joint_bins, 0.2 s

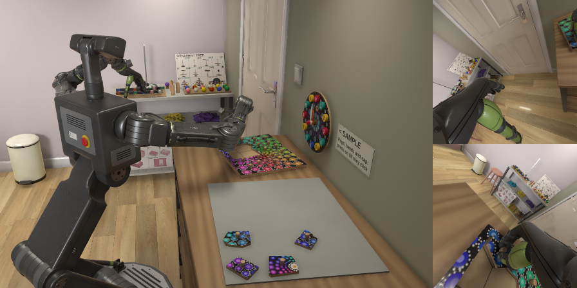R joints 75 34 -65 65 94 -70 -39, 606 -164 51, 0 0 -100, 43 90 0, 6, tips 15 36 124, 23 57 125, 6 58 125, -10 42 59, -22 41 53. L joints 88 67 -52 125 79 -99 53, 413 270 234, 0 0 -100, -100 0 0, 96, tips 15 12 123, 21 -106 124, 4 -106 125, -13 -107 122, -28 -104 102. Torso joints 366. Base. Camera -719 -1185 748, 70 59 -40, 64 -77 0

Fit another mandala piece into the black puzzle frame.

127 124 130 120 134 121 110 0 128 128 128 128 128 128 128 128 128 128 128 128 128 128 128 128 128 128 128 128 128 128 255 128 128 128 128 128 128 128 128 128 128 128 128 128 128 128 128 128 128 128
